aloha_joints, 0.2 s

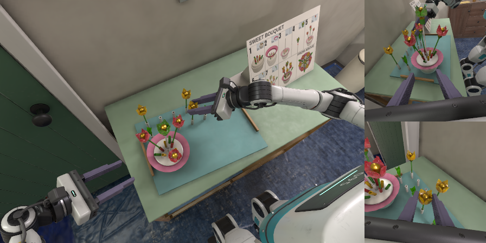R joints 54 16 -62 100 -144 66 27, 558 87 150, 55 52 -66, 68 -73 -1, 37. L joints 39 82 -48 75 -37 80 -95, 438 405 166, 21 -80 -56, -97 -25 0, 60. Torso joints 354. Camera 224 293 765, 43 -20 -88, -46 -89 -2
[0.678, 1.437, -0.831, 1.315, -0.641, 1.400, -1.661, 0.47, 0.947, 0.274, -1.074, 1.745, -2.515, 1.148, 0.479, 0.29, 0.354]

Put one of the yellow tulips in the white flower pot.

[0.678, 1.437, -0.831, 1.315, -0.640, 1.400, -1.661, 0.47, 0.986, 0.268, -1.053, 1.761, -2.482, 1.196, 0.484, 0.23, 0.354]
